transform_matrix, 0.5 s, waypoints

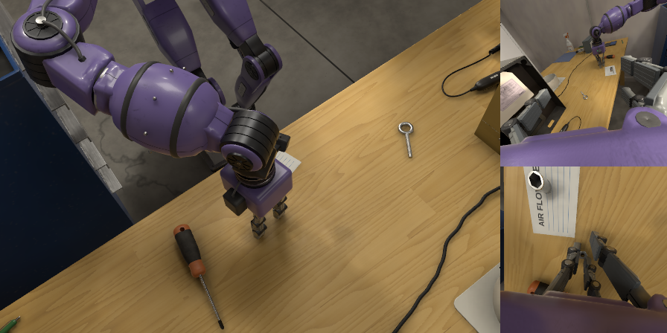R 700 -267 24, 0 0 -100, 98 18 0, 13. L 536 254 284, 48 -85 -20, -88 -47 -11, 128. Camera 1051 -440 841, -47 22 -85, 57 82 -10
right matrix: -0.184 0.983 0.000 0.700 0.983 0.184 -0.001 -0.267 -0.001 0.000 -1.000 0.024; gripper: 0.013
left matrix: 0.000 -0.876 0.482 0.536 -0.230 -0.469 -0.853 0.254 0.973 -0.111 -0.201 0.284; gripper: 0.128

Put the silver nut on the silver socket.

right matrix: 0.035 0.999 0.002 0.649 0.999 -0.035 0.001 -0.234 0.001 0.001 -1.000 0.071; gripper: 0.009
left matrix: 0.000 -0.876 0.482 0.536 -0.229 -0.469 -0.853 0.254 0.973 -0.111 -0.201 0.285
